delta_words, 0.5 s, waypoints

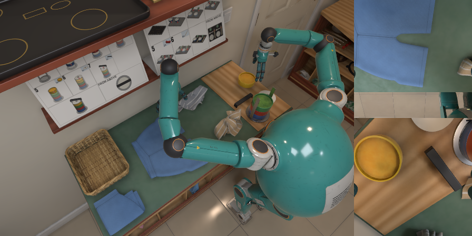R 432 949 964, 1 100 0, -1 0 -100, 126, tips 0 -72 145, 12 71 147, -12 71 147. L -44 860 656, 1 100 0, 84 0 55, 126, tips 0 75 145, 12 -74 147, -12 -74 147. Base. Camera 1148, -2 83 56, 100 3 0

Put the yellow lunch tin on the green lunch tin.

R left 6 down 109 away 83 cw 3 open 1t500500500i500500500m500500500 L right 0 B500500500
